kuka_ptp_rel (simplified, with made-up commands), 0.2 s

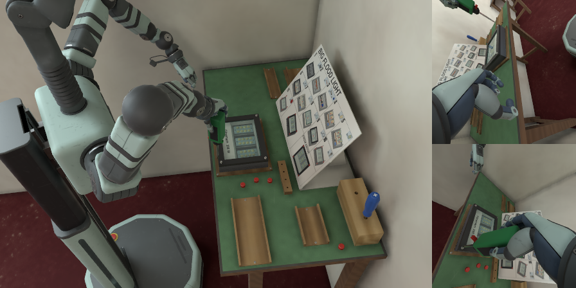R joints 162 23 34 138 20 3 -28, 400 -83 1032, 7 -5 -100, 78 63 2, 36, tips 9 11 105, 17 60 105, 3 60 106, -11 60 102. L joints 128 42 -7 98 -25 -30 -110, 474 305 854, 21 -3 -98, -16 99 -6, 20, tips 14 -17 90, 14 -62 91, 5 -37 62, -8 -34 56. Torso joints 711. Base. Camera 104 -803 1869, 24 59 -77, 88 -46 -8

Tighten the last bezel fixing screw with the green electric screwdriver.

R: PTP_REL {A1 -1.13, A2 -2.42, A3 0.75, A4 1.13, A5 0.95, A6 4.31, A7 0.92}
R: GRIP(21.0)
